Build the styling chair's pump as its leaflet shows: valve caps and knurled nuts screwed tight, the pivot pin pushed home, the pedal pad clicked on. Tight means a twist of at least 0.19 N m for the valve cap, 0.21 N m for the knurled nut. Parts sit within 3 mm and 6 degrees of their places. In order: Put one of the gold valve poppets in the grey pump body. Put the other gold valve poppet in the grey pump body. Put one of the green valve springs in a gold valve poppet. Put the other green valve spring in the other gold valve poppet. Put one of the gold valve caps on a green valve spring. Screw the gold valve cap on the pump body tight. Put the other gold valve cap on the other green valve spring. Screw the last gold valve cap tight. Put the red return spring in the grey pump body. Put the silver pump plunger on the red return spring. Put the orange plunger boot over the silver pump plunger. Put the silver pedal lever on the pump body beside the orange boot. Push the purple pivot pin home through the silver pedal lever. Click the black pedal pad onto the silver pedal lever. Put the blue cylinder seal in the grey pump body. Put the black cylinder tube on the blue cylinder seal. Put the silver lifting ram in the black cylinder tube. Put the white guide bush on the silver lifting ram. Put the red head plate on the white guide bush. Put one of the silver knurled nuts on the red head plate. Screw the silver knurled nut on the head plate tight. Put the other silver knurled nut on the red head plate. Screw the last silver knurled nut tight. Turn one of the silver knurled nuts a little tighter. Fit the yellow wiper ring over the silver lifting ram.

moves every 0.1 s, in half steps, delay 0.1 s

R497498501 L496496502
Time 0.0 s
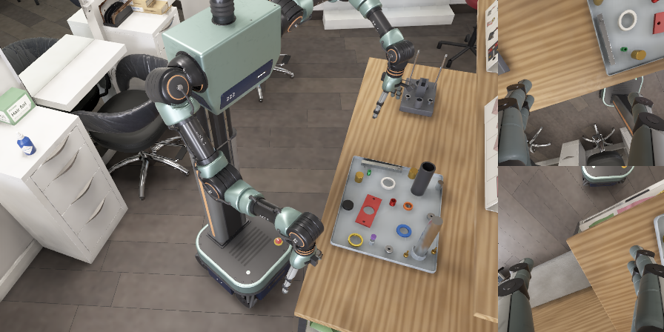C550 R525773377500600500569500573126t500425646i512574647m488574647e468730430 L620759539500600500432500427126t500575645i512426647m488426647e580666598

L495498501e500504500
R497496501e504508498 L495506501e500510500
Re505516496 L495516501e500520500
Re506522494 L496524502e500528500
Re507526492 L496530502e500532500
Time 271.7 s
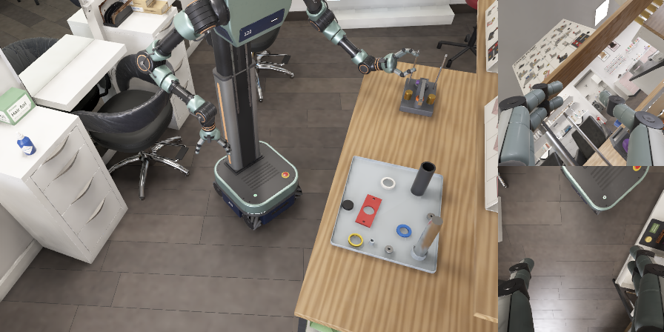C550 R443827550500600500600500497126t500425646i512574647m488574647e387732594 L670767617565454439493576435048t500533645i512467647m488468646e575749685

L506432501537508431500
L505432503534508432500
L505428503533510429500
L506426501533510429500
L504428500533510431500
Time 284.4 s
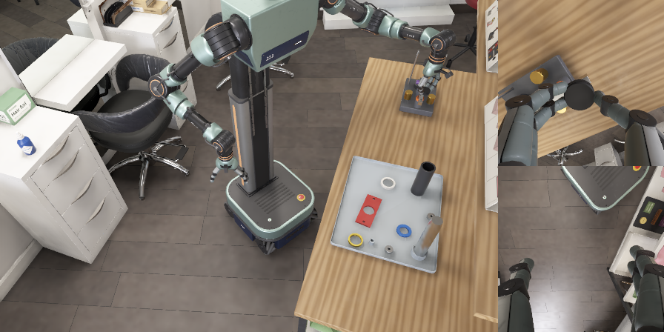C550 R462827508500600500600500496126t500425646i512574647m488574647e407732552 L674778580500600500419500442031t500524645i512475646m488476646e622729639

L496506502498526499500
L496514502498540496500
L496516502498550496500
L494518503497554498500
L493516500497552498500
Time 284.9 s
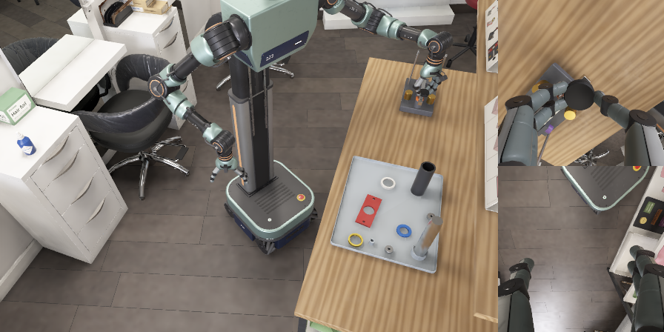C550 R462827508500600500600500496126t500425646i512574647m488574647e407732552 L674781580501600499404501471031t500524645i512475646m488476646e621729640

L495512501498540496500
L496508500498528499500
L496502502500516500500
hold
hold
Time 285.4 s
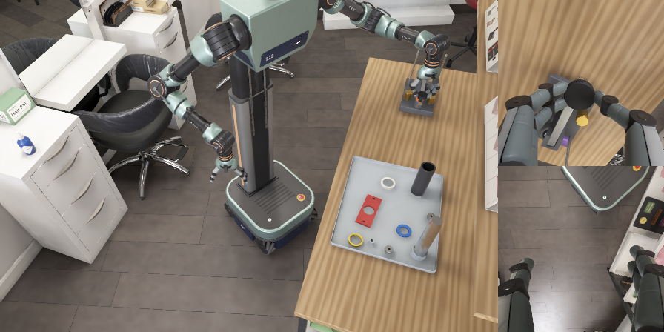C550 R462827508500600500600500496126t500425646i512574647m488574647e407732552 L673784580502600497400502499031t500524645i512475646m488476646e620729642

hold
L500500500
L500506500498500499500
L500508500
L499510502
L499508502
L499510502
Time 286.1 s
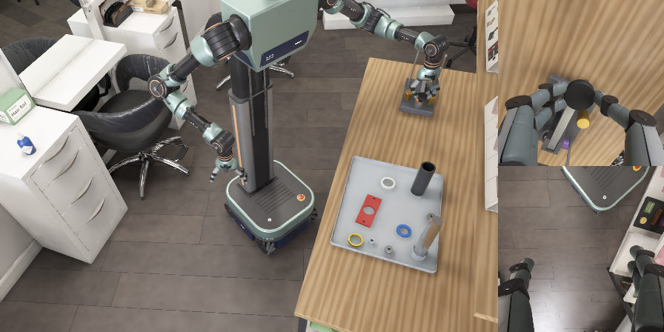C550 R462827508500600500600500496126t500425646i512574647m488574647e407732552 L673785580502600496400502499031t500524645i512475646m488476646e620730642

L500508500
L498510499
L498510499
L497508501
hold
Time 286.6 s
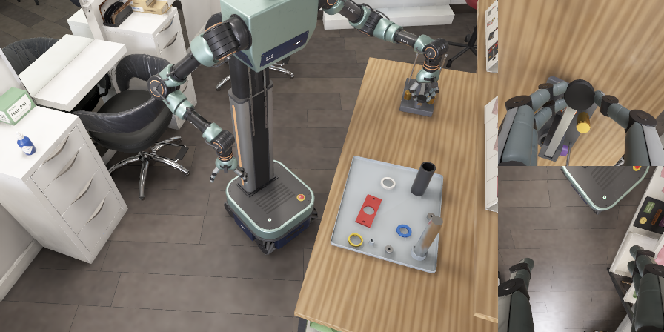C550 R462827508500600500600500496126t500425646i512574647m488574647e407732552 L673789580502600496400502499031t500524645i512475646m488476646e619732641

hold
hold
L497500501
L496498502t500485495i500513496m500511497
Lt500495499i500505499m500504499
L497498501500498500500t500501500i500499500m500499500
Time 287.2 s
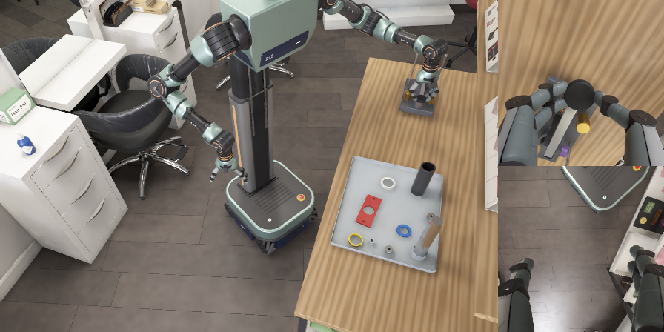C550 R462827508500600500600500496126t500425646i512574647m488574647e407732552 L673789580502600496400502499031t500524645i512475646m488476646e619732641

Lt500502500i500498500m500498500
L497496501500500500500t500503500i500497500m500497500
L499482502t500504500i500496500m500496500
L499464502t500505500i500495500m500495500
L498450499i500497500
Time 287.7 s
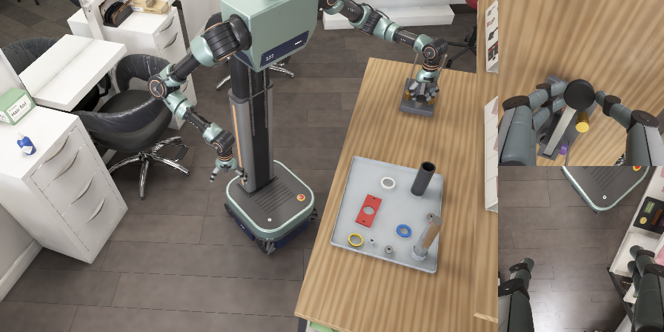C550 R462827508500600500600500496126t500425646i512574647m488574647e407732552 L673787580502600496400502499038t500528645i512471646m488472646e619731642

L497442501500498500500t500505500i500497500m500496500
L499434502500496500500t500507501i500494501m500494501
L499428502502494501500
L499438502501494503500t500504500i500496500
L498456499501496503500m500498500
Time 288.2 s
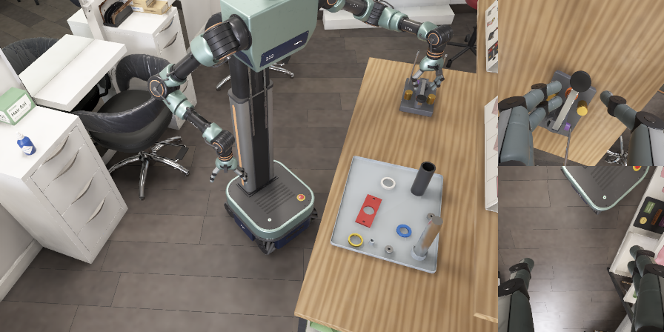C550 R462827508500600500600500496126t500425646i512574647m488574647e407732552 L673772580503600497400502496054t500536646i512465647m488465647e624722645

L498478499
hold
L499496502
hold
B501500499
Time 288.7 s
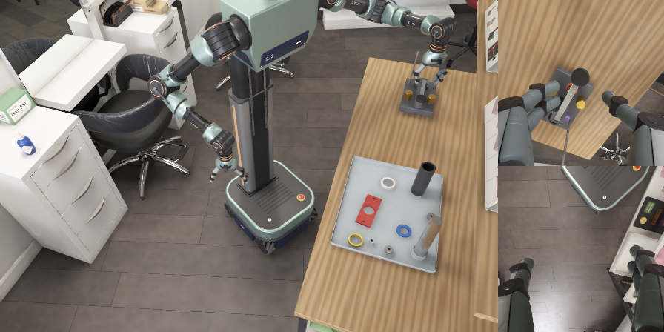C550 R462827508500600500600500496126t500425646i512574647m488574647e407732552 L673766580501600497400501494057t500538645i512463646m488463647e626720645

B504496493
B512490481
B521483466
B529476452
B534470442
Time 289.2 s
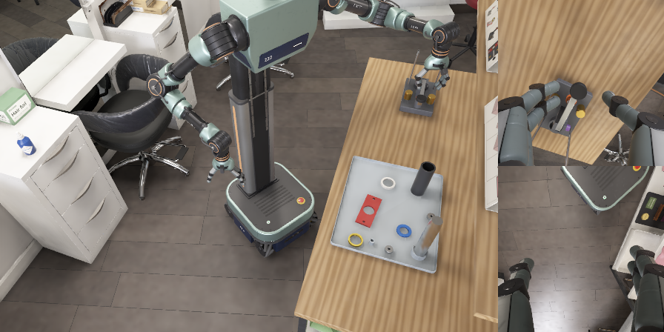C550 R457827506500600499600500491126t500425646i512574647m488574647e405732551 L672766567501600496400501499057t500538645i512463646m488463647e628720633

B539465434
B542463428
B542462427
B543461425
B540464430
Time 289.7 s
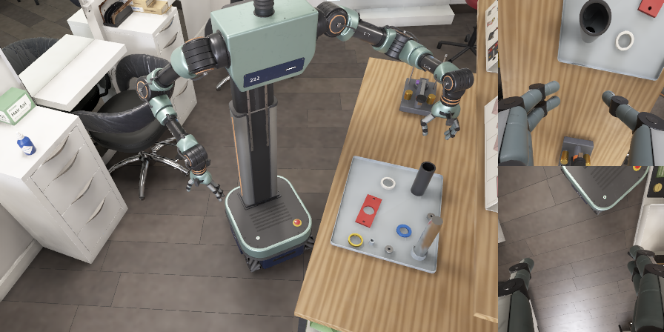C550 R434827491500600500594500466126t500425646i512574647m488574647e394732549 L657766497500600497403501524057t500538645i512463646m488463647e631720573

B536468437
B532471444
B526478456
L500498507 B519485469
B510492483
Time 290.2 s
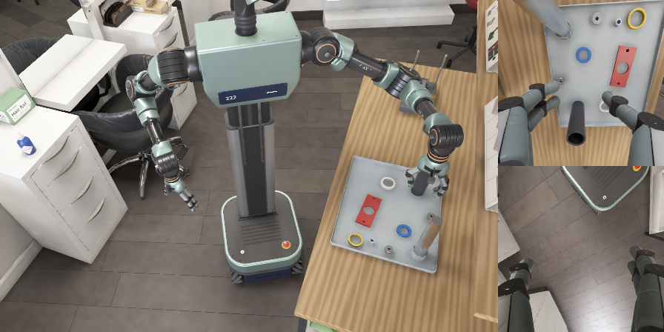C550 R410827484500600500584500446126t500425646i512574647m488574647e385732550 L629766440500600497411501545057t500538645i512463646m488463647e621719521

hold
hold
hold
hold
hold
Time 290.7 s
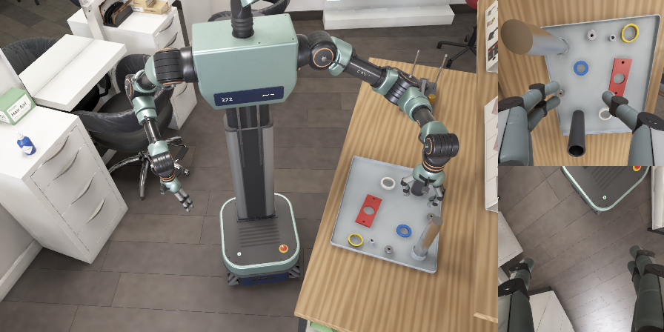C550 R407827485500600500583500444126t500425646i512574647m488574647e384732551 L625766435500600497412501548057t500538645i512463646m488463647e619719514

hold
hold
hold
hold
Lt500502501i500498501m500498501
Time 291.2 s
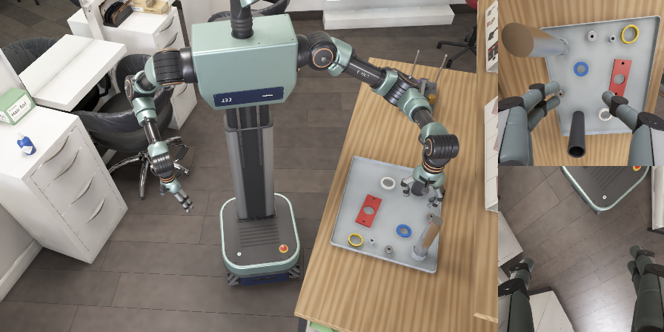C550 R407827484500600500583500444126t500425646i512574647m488574647e384732551 L625766434500600497412501548057t500538645i512463646m488463647e619720514

Lt500511503i500489502m500489502
Lt500524503i500481502m500481502
Lt500528501i500470500m500470500
Lt500525498i500472498m500472498
Lt500514498
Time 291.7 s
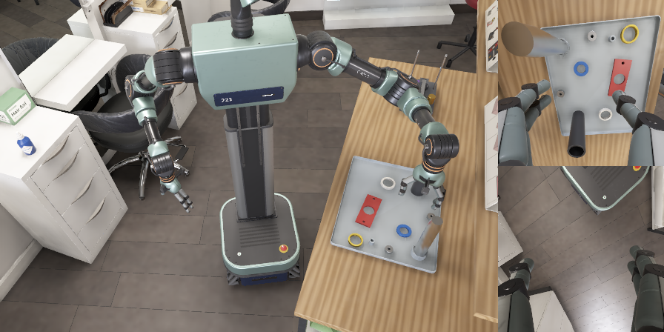C550 R407827484500600500583500444126t500425646i512574647m488574647e384732551 L625766434500600497412501548096t500559649i512445649m488445649e619720514

Lt500510497
hold
Lt500503499
L499510502t500491500i500508500m500508500
L499530502500498500500t500487500i500512500m500512500
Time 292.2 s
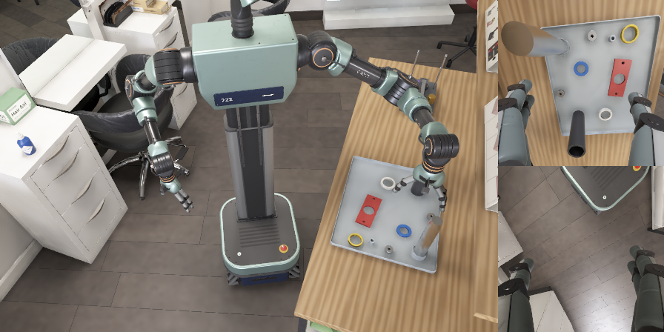C550 R407827484500600500583500444126t500425646i512574647m488574647e384732551 L625766434500600497412501548126t500576645i512426647m488426647e619720514

L499558502502494501500t500488500i500511500
L499584502503492499500t500492499i500510499m500510499
L499600502503492499500t500493500i500511500m500510500
L499604502501490498500t500494500i500511500m500511500
L498604503501490498500t500494500i500512500m500512500
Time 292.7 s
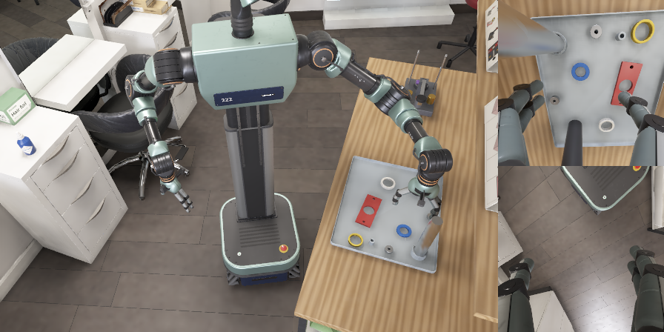C550 R407827484500600500583500444126t500425646i512574647m488574647e384732551 L625784434499600499410500543099t500560646i512443647m488443647e612730513

L500604504501492498500t500493499i500511497m500511498
L501586503501492498500t500493500i500511493m500511494
L499566502501494498500t500492500i500507495m500509493
L499538502t500492498i500505493m500505493
L499516502500498500500t500491494m500503495
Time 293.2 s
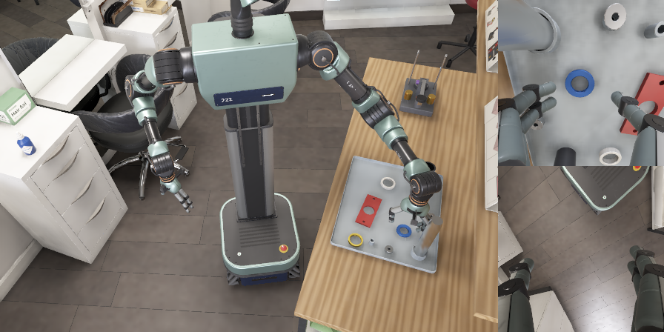C550 R407827484500600500583500444126t500425646i512574647m488574647e384732551 L625809434500600500407500536072t500550646i512460642m488460642e601741509

Lt500491491
Lt500495500i500504498m500504498
L499498502t500501502i500500499m500500499
L499506502t500499498
L499522502498500499500t500494498i500503500m500503500
